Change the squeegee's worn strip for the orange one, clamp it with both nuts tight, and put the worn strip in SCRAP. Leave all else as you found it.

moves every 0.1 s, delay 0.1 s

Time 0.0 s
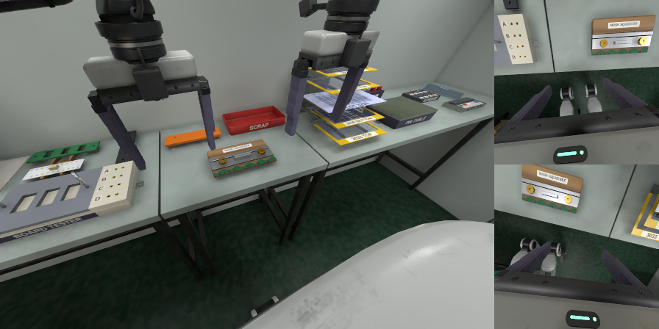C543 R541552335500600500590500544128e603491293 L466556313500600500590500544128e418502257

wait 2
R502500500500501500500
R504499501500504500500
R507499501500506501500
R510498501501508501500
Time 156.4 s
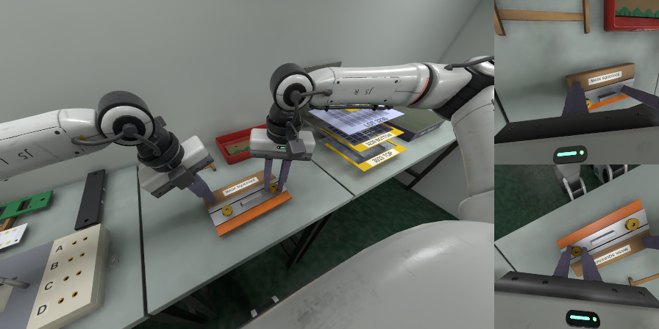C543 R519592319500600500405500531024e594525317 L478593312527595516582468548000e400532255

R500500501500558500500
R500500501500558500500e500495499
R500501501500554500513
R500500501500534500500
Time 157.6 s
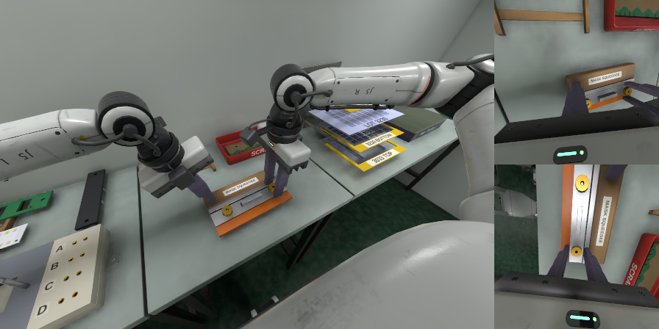C543 R519592319500600500438500579037e595525317 L478593312527595516582468548000e400532255

R500500500500442500500
R500500500500441500500
R500501501500441500500
R500501501500441500500e500501500
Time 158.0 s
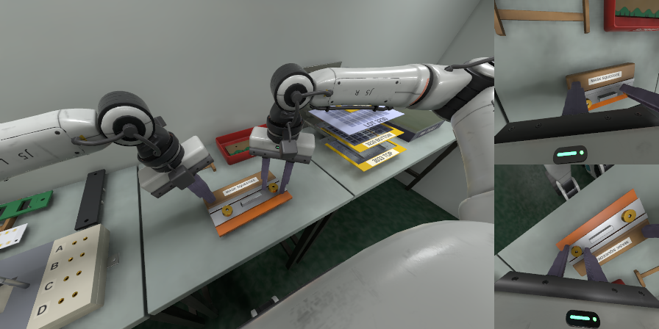C543 R519592319500600500400500502037e595526317 L478593312527595516582468548000e400532255

R500500501500442500500
R499500500500442500500
R500501500500441500500
R500500501500441500500e500500500
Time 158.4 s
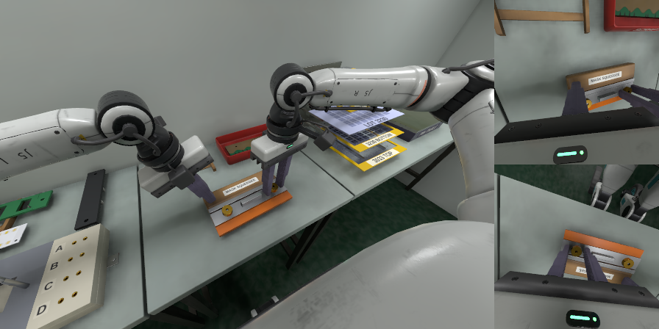C543 R519592319500600500435500424037e594527317 L478592312527595516582468548000e400532255

R500500501500441500500
R499500501500441500500
R500501500500441500500
R500500500500441500500
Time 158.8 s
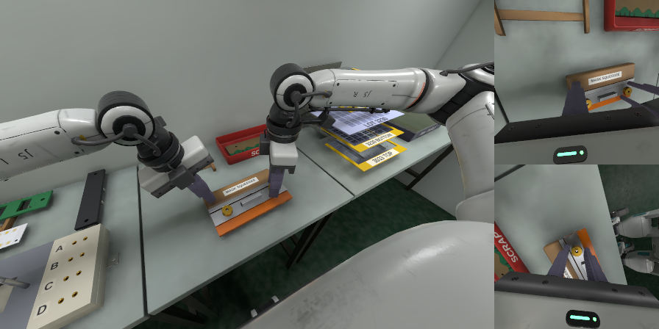C543 R519592319500600500518500402037e594528318 L478593312527595516582468548000e400532255

R500501500500441500500e500501500
R500501501500442500500
R500500500500442500500
R500500500500441500500
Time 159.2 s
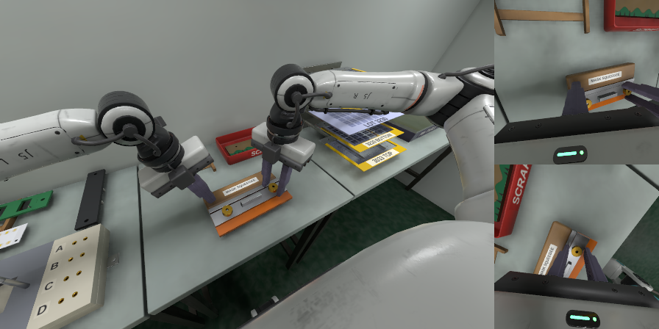C543 R519592319500600500581501442037e595529318 L478593312527595516582468548000e400532255

R500500500500441499500e499501501
R500500501500441499500
R500501501500441500500
R500501501500441500500e500501500
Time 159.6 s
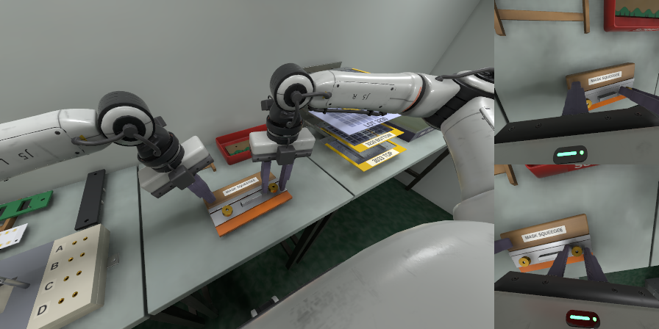C543 R519592319500600500596500527037e594530318 L478593312527595516582468548000e400532255

R500500500500441500500
R500500500500441500500
R500501501500446500483
R500500501500466500500
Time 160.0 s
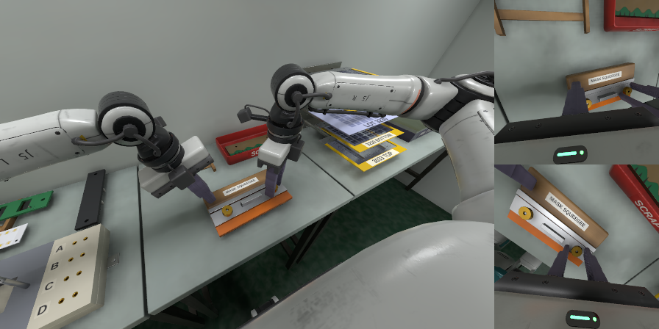C543 R519592319500600500541500591037e594532318 L478593312527595516582468548000e400532255

hold
hold
R500501500
hold
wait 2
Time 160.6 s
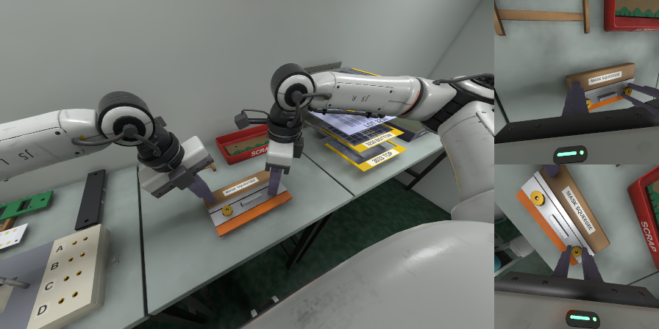C543 R519592319500600500522500598026e594532318 L478593312527595516582468548000e400532255

R500501500500524499500e500495500
R500501500500549500500
R500501500500558500500
R500501500500558500500
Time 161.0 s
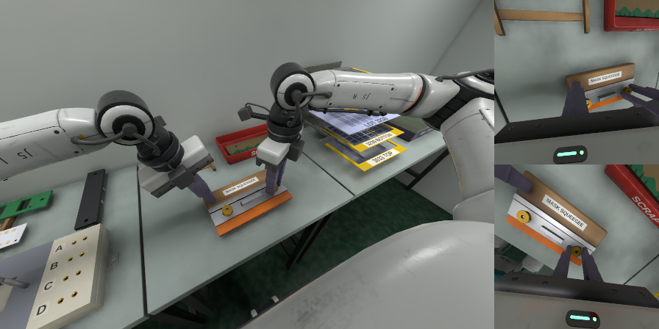C543 R519592319500600500564500577026e594531318 L478592312527595516581468548000e400532255

R500501500500559500500e500498500
R500501500500559500500
R500501500499559500500
R500501500499559500500e501495499
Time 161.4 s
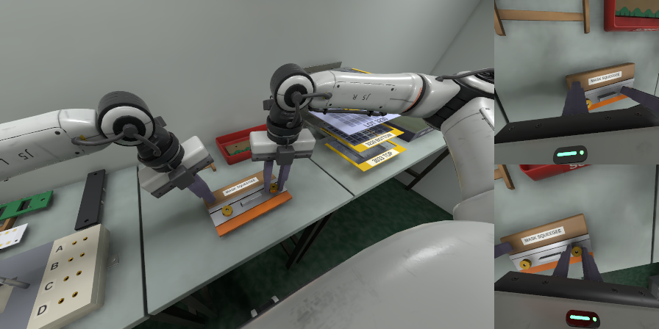C543 R519592320500600501600500500026e594530318 L478593312527595516582468548000e400532255

R499501500500559500500
R499501500500559500500
R499501500500559501500
R500501501500559501500
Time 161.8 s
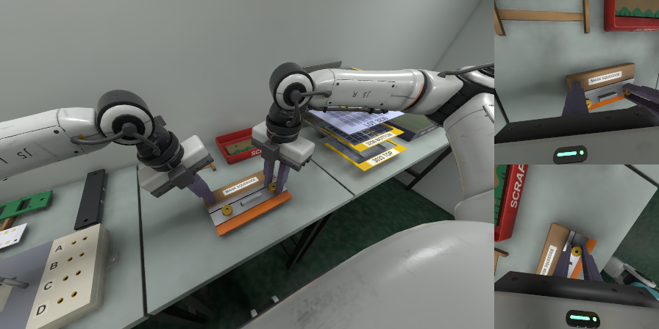C543 R519592319500600500563500422025e594529318 L478592312527595516582468548000e400532255

R500501501500558500500e502494499
R500501501500559500500
R500501500500559500500
R500501500500559500500
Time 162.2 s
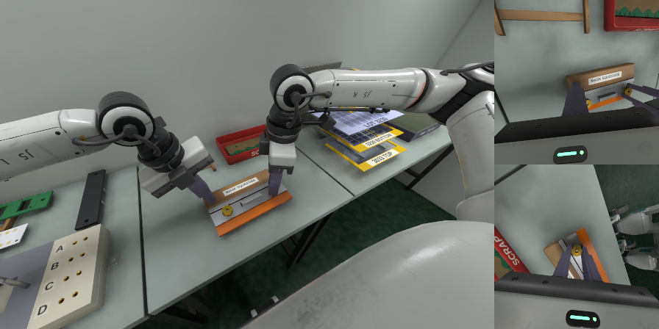C543 R519592319500600500469500405024e594528317 L478593312527595516582468548000e400532255

R500501500500559500500
R500501500500559500500e501496499
R500501500500559500500
R500501500500558500500
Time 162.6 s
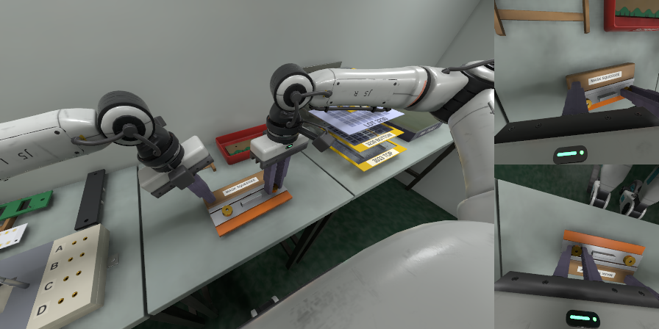C543 R519592320500600500411500454024e594527317 L478592312527595516582468548000e400532255

R500501500500558500500e501495499
R500501500500559500500
R499501500500559500500
R499501500500559500500
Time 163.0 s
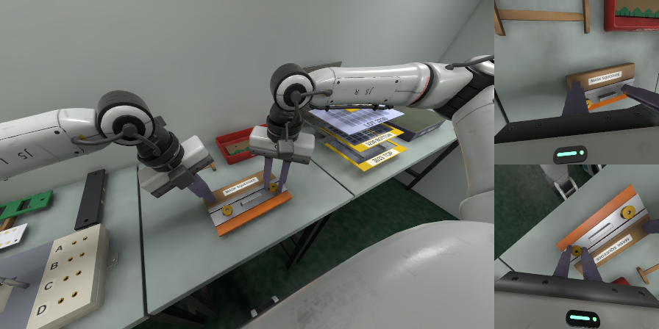C543 R519592320500600500413500549024e594525317 L478592312527595516582468548000e400532255

R499501500500559500500
R499501500500555500513e501494499
R499501500500534501500
R499501500500512500500
